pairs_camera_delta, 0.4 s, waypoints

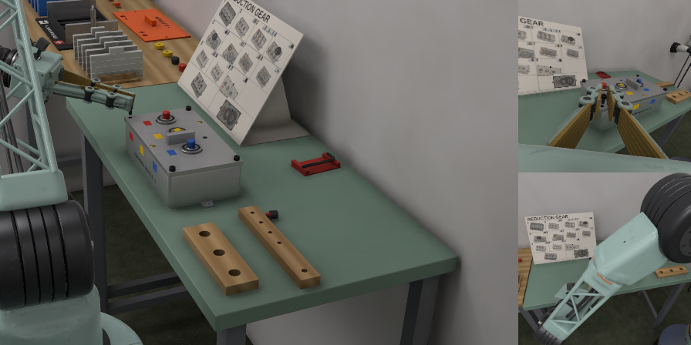R -306 -164 1881, 96 27 4, -9 46 -88, 12. Base. Camera 869, 5 -89 -46

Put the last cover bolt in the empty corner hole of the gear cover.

position x=+0 y=+8 z=+5 grip=-12 | base forward=+0 left=+0 turn_left=+0.0
